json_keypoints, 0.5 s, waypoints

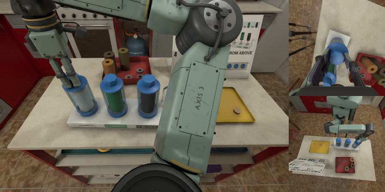R 497 309 207, 0 0 -100, 87 50 0, 40. Base. Head 13 48. Camera 233 17 474, 65 15 -74, 22 -98 0
{"arm": {"points": [497.5, 309.2, 326.8, 471.3, 294.1, 206.9, 523.3, 324.1, 206.8]}, "base": [0.0, 0.0, 0.000], "head": [0.221, 0.838]}

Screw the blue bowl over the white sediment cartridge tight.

{"arm": {"points": [497.4, 309.1, 326.9, 464.6, 290.1, 207.0, 529.9, 328.0, 206.9]}, "base": [-0.4, 0.0, 0.000], "head": [0.218, 0.836]}
